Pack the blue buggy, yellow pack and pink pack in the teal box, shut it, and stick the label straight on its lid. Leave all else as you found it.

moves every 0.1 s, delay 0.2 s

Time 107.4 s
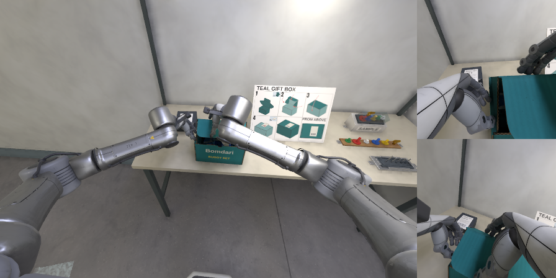C546 R503621390467593514508488599086t510500633i525601636m506602635r489602631e588600310 L482640396550587498517488402030t515472634i525427635m507426635r488425631e394598312 E505546

R501516510505500500500
R502513514500500500500t500502501
R502510514497500501500r500501500 Lt500502501
R502507513496500501500t500504500i500499500m500499500r500498500e496492507
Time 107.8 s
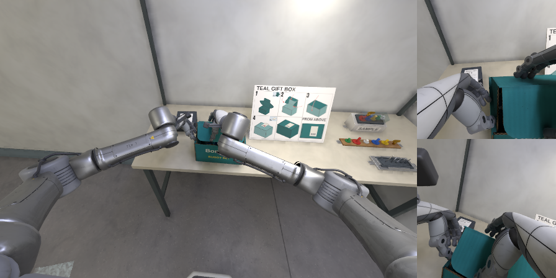C546 R503627393468591525508476597087t510498634i525601636m506601635r489601631e588607305 L482640396550587498517488402029t515472634i525427635m507426635r488425631e394598312 E505546

R501505511497500500500t500509501i500496501m500498500r500495500e496492507
R501505508t500508501r500499500e496496504
R501506504t500508501i500497500m500498500r500499500e497502500
R500509499502501500500t500507501r500499500e498506496
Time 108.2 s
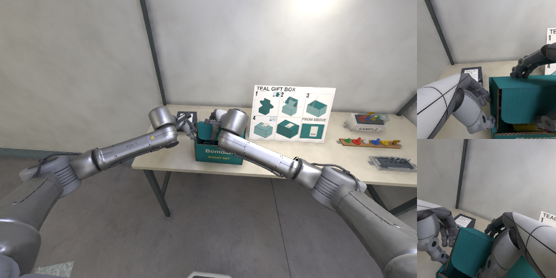C546 R503631398468592520507481598084t510500634i525599636m506600635r489599631e586605307 L482640396550587498517488402030t515472634i525427635m507426635r488425631e394599312 E505546

R500511496503501500500t500506500
R500510494500500501500t500505500m500498500
R500507492495500501500t500502500m500498500
R500504493493500501500t500501500i500501500
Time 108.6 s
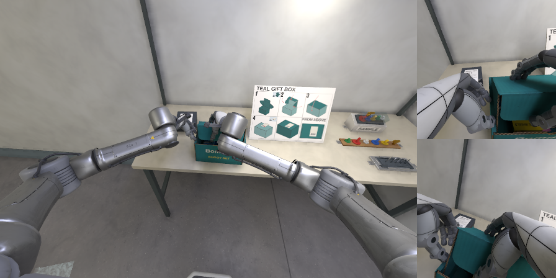C546 R503633397468592523508478597080t511503634i525597636m507601635r489601631e586606306 L482640396550587498517488402029t515472634i525427635m507426635r488425631e394599312 E505546

R500502495493500501500t500501500i500502500m500497500r499498501
Rt500502500r499498501
R500500498t500502500r499498501
Rr499499500
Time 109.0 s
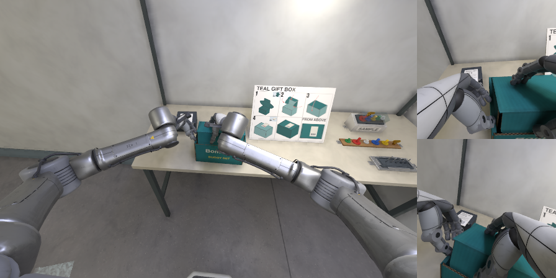C546 R503634395467593516508486599085t510500634i525598636m507604635r489604631e586606306 L482640396550587498517488402030t515472634i525427635m507426635r488425631e394599312 E505546

hold
R500501498498500500500m499496500r500499500
R500502496497502500500t499498500i500504500m499499500r500501501
R499502495495503501500t499493500i500510500m500504501r500503501
R499501494492502501500t498490500i500509500m499507501r500503500
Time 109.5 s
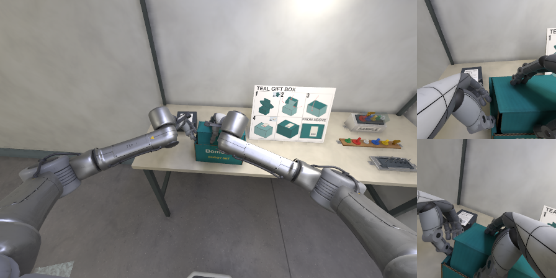C546 R503634395467593515508487599085t510500634i525599636m507605635r489605631e586606306 L482640396550587498517488402030t515472634i525427635m507426635r488425631e394599312 E505546

R499499494490501501500i500506499m500507500r500504500
R500499493488500501500i500504499m499505500r499504500
R500500493487500501500t500499500r499502501
R500499494486500501500
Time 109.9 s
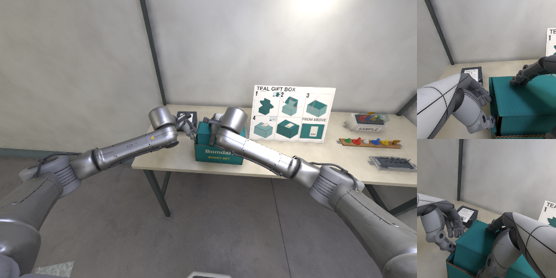C546 R502634392466594507511497599104t509491633i525610635m507614635r489614630e585605307 L482640396550587498517488402030t515472634i525427635m507426635r488425631e394599312 E505546

R500501494487500501500m499496501r499497502
R500502495489500501500m499495501r499495502
R500503497491501501500m499494501r499494502
R500504498493501501500r499493502
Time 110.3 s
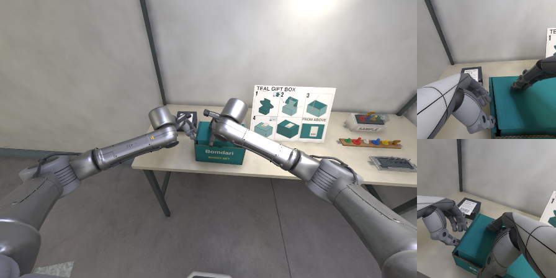C546 R502634389465593491510514598104t509490633i525612635m506616635r489618631e584601310 L482640396550587498517488402030t515472634i525427635m507426635r488425631e394599312 E505546

R500504498495500501500m500499500r499493502
R500502499r499493501 Lt500502500
Rm501501499
hold
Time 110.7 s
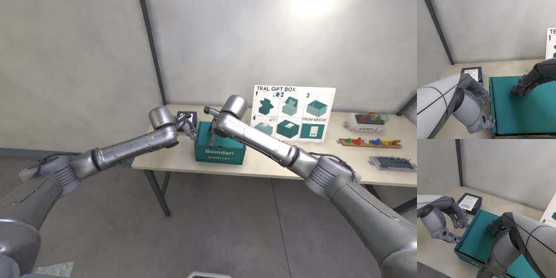C546 R502635388464592483510522597104t509490633i525612635m506612636r489614632e582600312 L482640396550587498517488402030t515472634i525427635m507426635r488425631e394599312 E505546

hold
R501495498t501503500i500498500m500498500r499497500 L500499498t499504501i500497500m500498500r500498500
R502487497t501507501i500494501m500494501r500495500 L499492498t499508501i500494500m500494500r500495500
R504476496t501509500i500492500m500491500r500493500e507488505 L498484499502502501500t498513500i500491500m500491500r500491500
R507469495502498500500t502510500i500491500m500490500r500492500 L497479498504506502500i500491500m500491500r500491500
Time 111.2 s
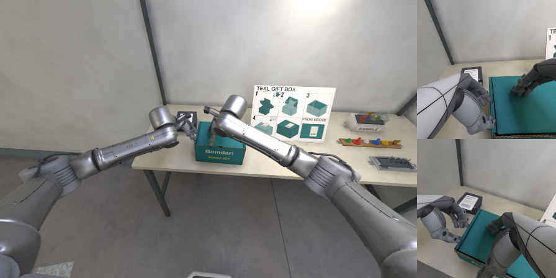C546 R502635388464592483510522597104t509491633i525611635m507612635r488610632e582600311 L482640395550587498517488402031t515473634i525426635m507426635r488425631e394598312 E505546

R516467494506495500500t502510500i500491500m500490500r500491500 L493479496507514504500t499504500
R526469495509491500500t502510500i500490500m500490500r500490500 L488483494510521506500
R538473499511489500500t502510500i500490500m500489500r500490500 L482488492511525509500t500499500
R545475502512487501500t502510500i500490500m500489500r500489500 L476491490512526511500
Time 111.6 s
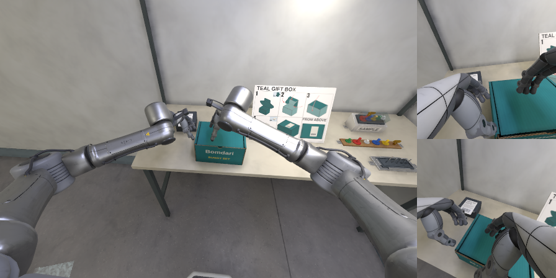C546 R505624386464592485508519598080t511504634i525600635m507600635r488600632e588596312 L480633394547588498508493401054t513485634i525415635m507415636r488415631e390594312 E505546

R550480504514485501500t502511500i500490500m500489500r500489500 L471494488513527513500e471466493
R551484505516484501500t502510500i500489500m500490500r500489500 L468497487513527514500
R549490508518482501500t501509501i500489500m500490500r500490500 L467500488513527515500
R545496511520481501500t501508501i500489500m500490500r500490500 L468503490512526516500
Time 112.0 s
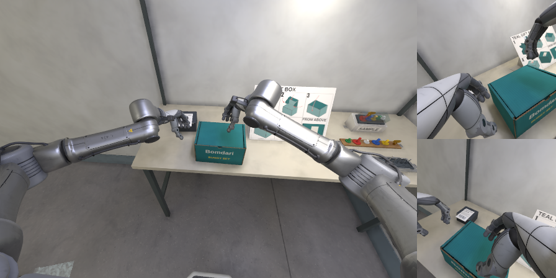C546 R522614387466594495490501599053t513517634i525586636m507585635r488586632e605592305 L470630391532595499472509404053t513484634i525415635m507414636r488414631e378583309 E505546

R536505515522480501500t501509500i500490500m500489500r500490500 L471506493512526516500
R525514518522479501500t502510500i500494500m500495500r500494500 L474508496513526516500
R513523520522478501500t501505500i500494500m500495500r500494500 L479510500513526515500
R504528522522479501500t501503500m500496500 L483512504513525515500
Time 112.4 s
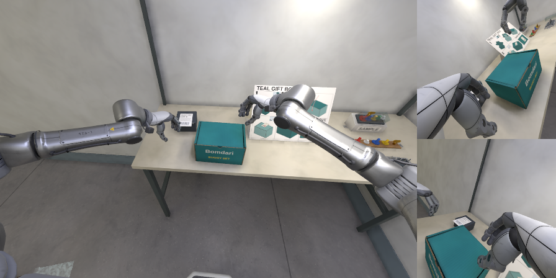C546 R539612393465593512464474590028t515528635i525572636m507572635r488572632e619590295 L457631388512599509437514424053t513484634i525415635m507414636r488414631e370570306 E505546

R498530523520481501500t500503499i500497499m500498499 L490514508513525514500
R497528522518484501500t501510497i499494498m500497499 L496514511514526514500
R500518516513488501500t500501500i500499500m500499500 L502514515515526513500
R504510508508493500500t500504499i500497500m500498500 L507515519515525511500
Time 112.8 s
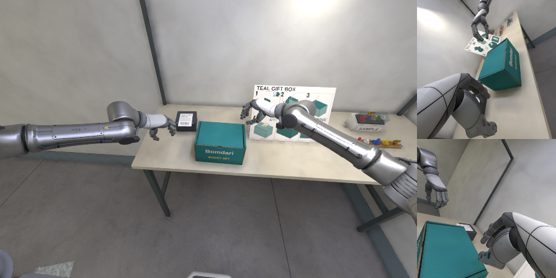C546 R542623402458587527440451564016t516535634i525566635m507567635r488566632e620587296 L449636391497596527411510455053t513484634i525415635m507415636r488414631e369562307 E505546

R504502503504496500500t500508498i500495499m500497499 L512515522517521502500
Rt499497501i500502500m500501500 L516515525518514492500
L515514523517504482500
Rm500502501 L513512519515495475500
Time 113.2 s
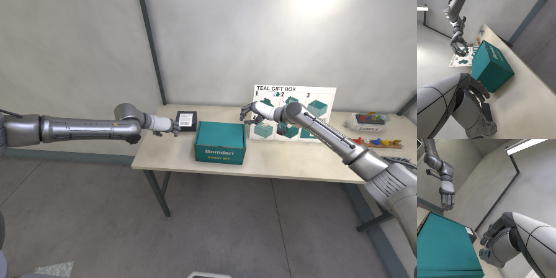C546 R543628407453582533434443549005t517542633i524561634m507564635r488566632e614592298 L451642399499588548401504489053t513484634i525415635m507414636r488414631e375559314 E505546

L509510514513489472500
L507509511511486471500e510573475
L506507510509484472500
L507506509507483472500
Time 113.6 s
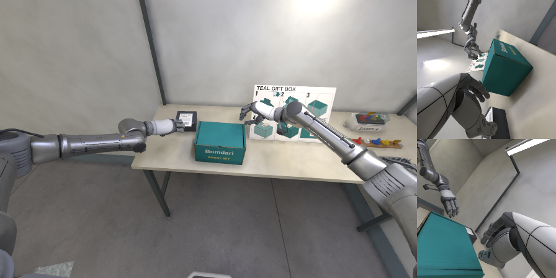C546 R543628407453582533434443548014t516536634i525565635m507566635r488566632e614593298 L458647409522573565407536491053t513484634i525415635m507414636r488414631e378579310 E505546

L506507508505481472500
L506506507504480472500
L505505506502479473500e535547482
L504504505501479475500e536540485
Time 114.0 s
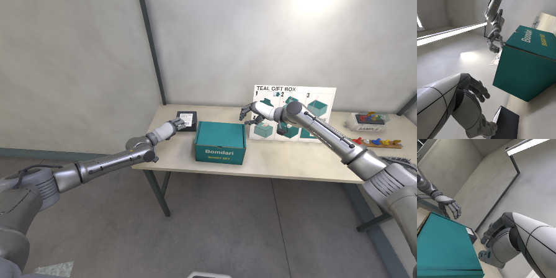C546 R543628408453582533434443548014t516536634i525565635m507566635r488566632e613593298 L461649414531555577432569477053t513484634i525415635m507414636r488414631e385602301 E505546

L503503504500480477500e535533487
L502503502499483481500
L502502501498486484500
L501501501498489488500
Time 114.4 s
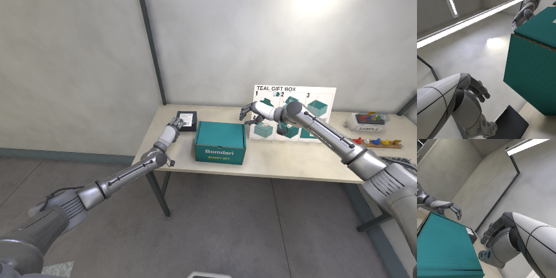C546 R543628408453582533434443548014t516536634i525565635m507566635r488566632e613593299 L463651418526545586468588464053t513484634i525415635m507414636r488414631e398619295 E505546

L500499500500493493500
hold
hold
hold
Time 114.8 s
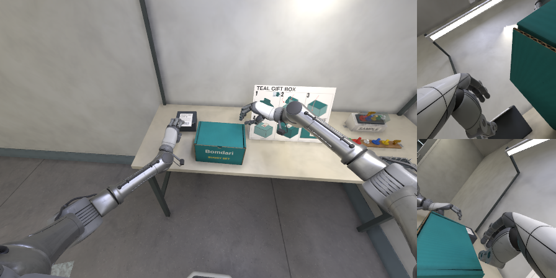C546 R543628408453582533434443548014t516536634i525565635m507566635r488566632e613593299 L463651419520543588490590459053t513484634i525415635m507414636r488414631e406625292 E505546

hold
hold
R498498499
L499498499
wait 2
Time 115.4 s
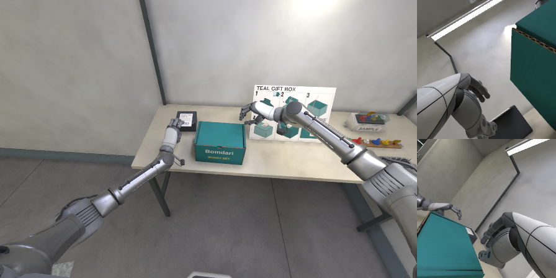C546 R542628408453582533434443548014t516536634i525565635m507566635r488566632e613593299 L463651419519542589490591459053t513484634i525415635m507414636r488414631e406625292 E505546

L500499499
L500499500t500498500i500502500m500502500r500502500
L502501505t501495500i500505500m500505500r500505500
L503504510t501495500i500505500m500505500
L505508517499500499500t501495500i500505500m500505500r500505500
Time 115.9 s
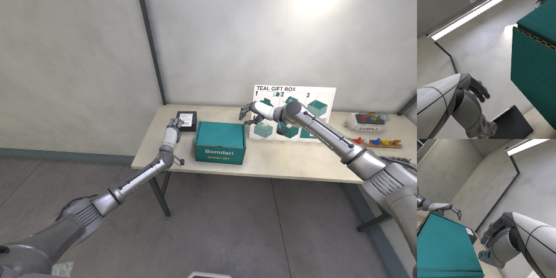C546 R542628408453582533434443548014t516536634i525565635m507566635r488566632e613593299 L463651419519542589490591459051t513483634i525416635m507416636r488415631e406625292 E505546

L506510521t501496500i500505500m500505500r500505500
L506509520t501496500i500505500m500505500r500505500
L504507516500499500500t501496500i500505500m500506500r500505500
L502505512t501496500i500505500m500506500r500505500
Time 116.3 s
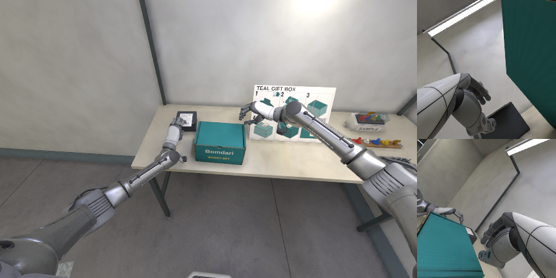C546 R542628408453582533434443548014t516536634i525565635m507566635r488566632e613592299 L465655427520543588491591458038t514477634i525423635m507423636r488422631e413623298 E505546

L502503508t501496500i500505500m500506500r500505500
L501501504t501496500i500505500m500506500r500505500
Lt501495500i500505500m500506500r500505500
Lt501495500i500505500m500506500r500505500
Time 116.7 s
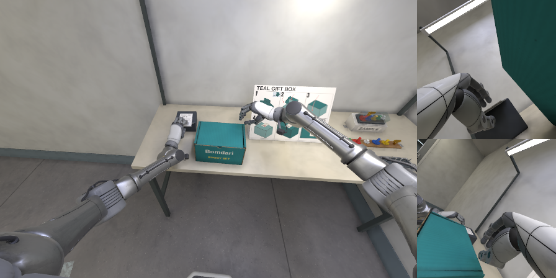C546 R542628408453582533434443548014t516536634i525565635m507566635r488566632e613592299 L466658432520542588491591459026t515472634i525429636m507430636r488429631e420621304 E505546

Lt501495500i500506500m500506500r500505500
Lt501495500i500506500m500506500r500505500
Lt501496500i500506500m500506500r500505500
Lt501495500i500506500m500501499r500505500
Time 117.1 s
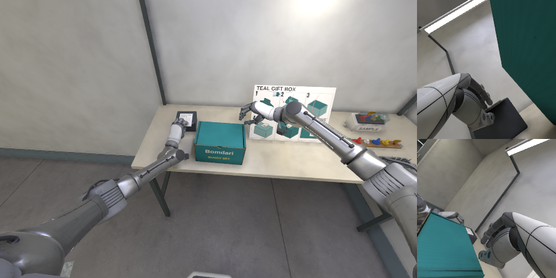C546 R542628408453582533434443548014t516536634i525565635m507566635r488566632e613592299 L467658432519543588491591458013t516466634i525436636m507438636r488435631e421620305 E505546

Lt501496500i500506500r500505500
Lt501496500i499501499r500505500
Lt501496500i499500499r500504500
Lt501496500r500501500
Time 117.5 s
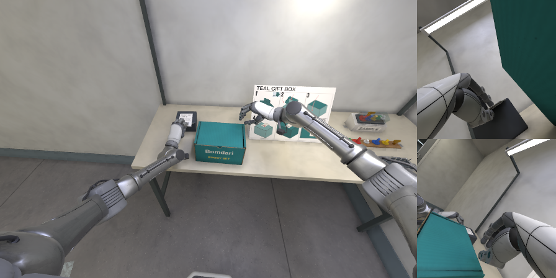C546 R542628408453582533434443548014t516536634i525565635m507566635r488566632e613593299 L466657432519542588491591459004t517460634i526441637m507439635r488442631e421620305 E505546

Lt501496500
Lt500498499i500504499m500501500r500502499
Lt500494497i499507498m500502499
Lt501489496i498509497m499504499r500503499
Lt501489496m499504498
L499499498t501489497
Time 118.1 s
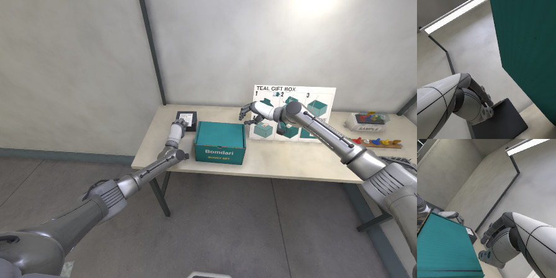C546 R542628408453582533434443548014t516536634i525565635m507566635r488566632e613593299 L466658432519542588491591459000t517456634i525440636m507440635r488442632e421620305 E505546

L499496499t500490496i499508497
L499492499t500490496m500503499r500503499
L499486499t500490496
L499482498t500490497
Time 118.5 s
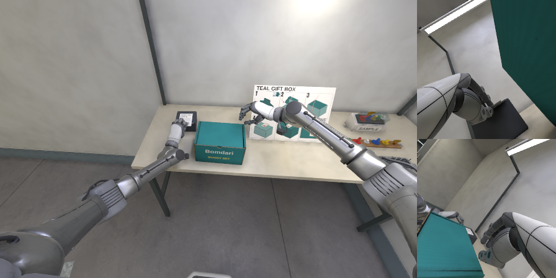C546 R542628408453582533434443548014t516536634i525565635m507566635r488566632e613593299 L466657432519542588491591459000t518455634i524441636m506441634r488443632e420620305 E505546

L499477497t500491497e489498499
L500474497t500491497e489497499
L500472498t499492497e490496500
L499473499t499492497
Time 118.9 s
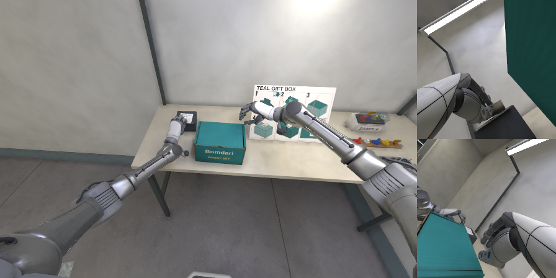C546 R542628408453582533434443548014t516536634i525565635m507566635r488566632e613592298 L466651432519543588491590458000t518454633i525442635m506441635r488445631e416621302 E505546

L498471499t499492497
L497469496500501498500t499492497
L493465487500501496500t499491497
L492463478499502495500t499492497
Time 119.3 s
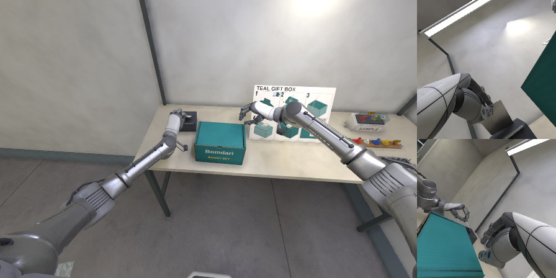C546 R542628408453582533434443548014t516536634i525565635m507566635r488566632e613593299 L466640432519543588491590458000t518454633i525442635m506441635r488445631e411620302 E505546

L499465470499502494500t499492497
L512470466499502494500t499492497
L527479464499502494500t499492497
L539483465499502495500t498492497
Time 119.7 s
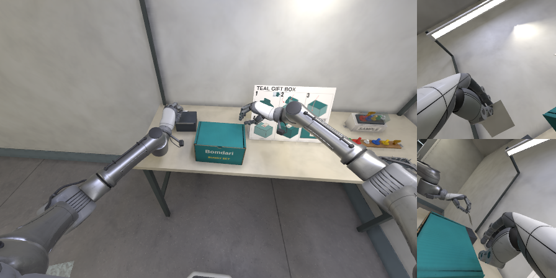C546 R542628408453582533434443548014t516536634i525565635m507566635r488566632e613593299 L465626424523542588497590457000t518454633i525442635m506441635r488445631e399617298 E505546

L546487468499502496500t498492497
L548490471499502497500t498492497
L550493473500501497500t498492497
L550495475t498492497
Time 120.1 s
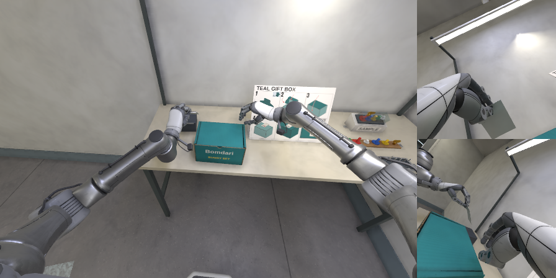C546 R542628408453582533434443548014t516536634i525565635m507566635r488566632e613593299 L478619411528542586502590456000t518454633i525442635m506441635r488445631e398618295 E505546

L552497476500500499500t498492497
L552499477t498492497m500503498
L549503480t498492497
L545506483t498492497
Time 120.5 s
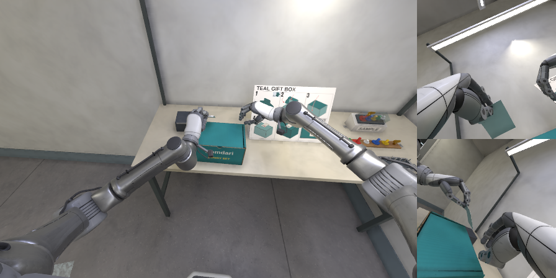C546 R542628408453582533434443548014t516536634i525565635m507566635r488566632e613593299 L499617400530542586504589455000t518454633i525442635m506441635r488445631e410624296 E505546

L532509488t497492497m500503499
L517509493t497492497
L505506496t497492497
L500502498t497492497
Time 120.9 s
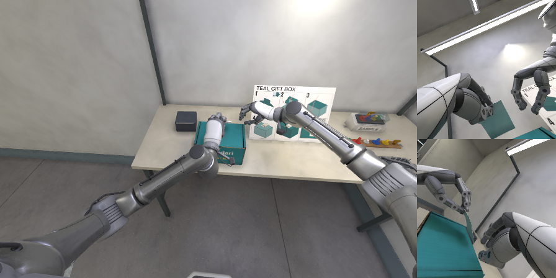C546 R542628408453582533434443548014t516536634i525565635m507566635r488566632e613593299 L517620394530542586504589455000t518454633i525442635m506441634r488445631e423628296 E505546

Lt497492497
Lt497492497
Lt497492497
Lt497492497
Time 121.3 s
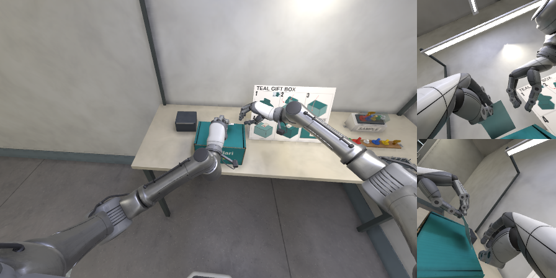C546 R542628408453582533434443548014t516536634i525565635m507566635r488566632e613593299 L519622393530542586504589455000t518454633i525442635m506441635r488445631e425629295 E505546

Lt497492497
L498499500t496492497
Lt496492497
Lt496492497
Lt496492497
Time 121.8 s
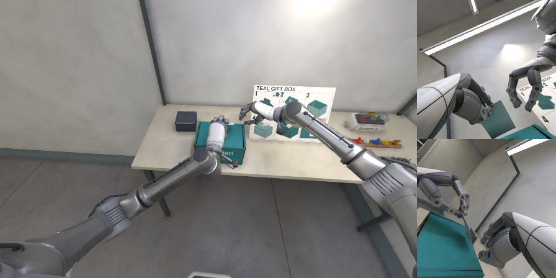C546 R542628408453582533434443548014t516536634i525565635m507566635r488566632e613593299 L518622393530542586504589455000t518454633i525442635m506441635r488445631e425629295 E505546

Lt496492497
L499501498t496492497
L499505498501501501500t496492497m500504498
L499508498501502502500t496492497
L499510499501502503500t496492497
R496499499 L499512499501501503500t496492497
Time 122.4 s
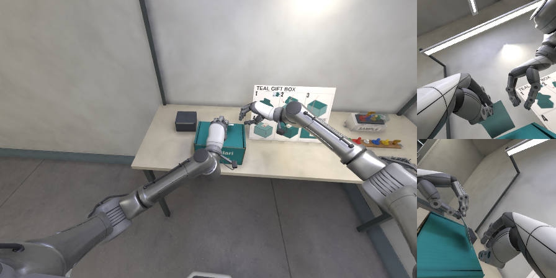C546 R542628408453582533434443548014t516536634i525565635m507566635r488566632e613593299 L518623393530541586503590456000t518454633i525442635m506441635r488445631e425629295 E505546

R490499499 L500512499501501501500t495492497
R483499499501500500500e494498507 L500511497t495492497
R477499500501501499500e492497509 L499510495499500500500t495492497
R473499500e489498510 L498510493498500500500t495492497
